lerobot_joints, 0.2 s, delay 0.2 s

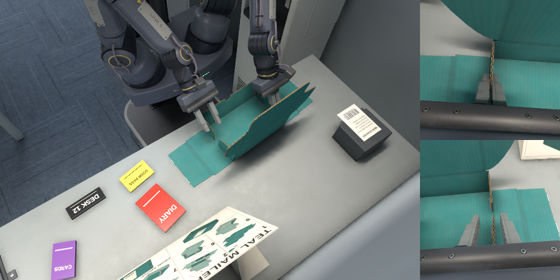R joints -59 19 -37 133 -100 20 111, 443 -109 845, 70 3 -72, 4 -100 0, 34. L joints -29 27 -12 115 -58 26 66, 495 115 804, 49 1 -87, 2 -100 0, 2. Torso joints 358. Base. Camera 856 -425 1689, -39 29 -88, 59 81 1
{"right_j1.pos": -59.4, "right_j2.pos": 18.6, "right_j3.pos": -37.0, "right_j4.pos": 132.8, "right_j5.pos": -99.5, "right_j6.pos": 20.3, "right_j7.pos": 110.9, "right_grip.pos": 31, "left_j1.pos": -29.1, "left_j2.pos": 27.5, "left_j3.pos": -11.9, "left_j4.pos": 115.3, "left_j5.pos": -57.7, "left_j6.pos": 25.9, "left_j7.pos": 65.8, "left_grip.pos": 2, "t1.pos": 358.0, "forward.pos": 0.0, "left.pos": 0.0, "turn_left.pos": 0.0}

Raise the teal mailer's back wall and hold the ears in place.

{"right_j1.pos": -47.0, "right_j2.pos": 27.3, "right_j3.pos": -29.3, "right_j4.pos": 129.6, "right_j5.pos": -124.0, "right_j6.pos": 20.4, "right_j7.pos": 134.5, "right_grip.pos": 31, "left_j1.pos": -28.7, "left_j2.pos": 27.9, "left_j3.pos": -11.6, "left_j4.pos": 115.1, "left_j5.pos": -57.1, "left_j6.pos": 25.8, "left_j7.pos": 65.3, "left_grip.pos": 3, "t1.pos": 357.8, "forward.pos": -0.1, "left.pos": 0.0, "turn_left.pos": 0.0}
